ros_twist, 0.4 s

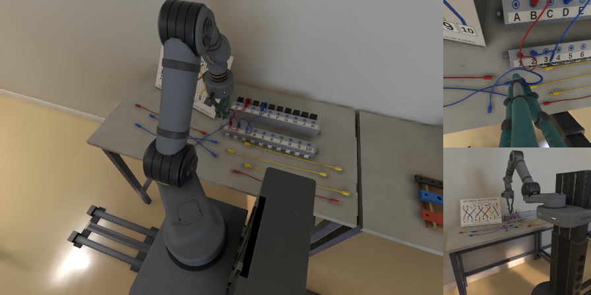R 164 -500 143, -5 -9 -99, -80 -59 9, 17. Base. Camera -37 101 801, 19 -54 -82, -95 -32 0

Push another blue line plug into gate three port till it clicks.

twist: {linear: {x: -0.189, y: -0.069, z: -0.072}, angular: {x: -0.27, y: 0.57, z: 0.19}}
gripper: {position: 0.000}
cmd_vel: {linear: {x: 0.000, y: 0.000}, angular: {z: 0.000}}
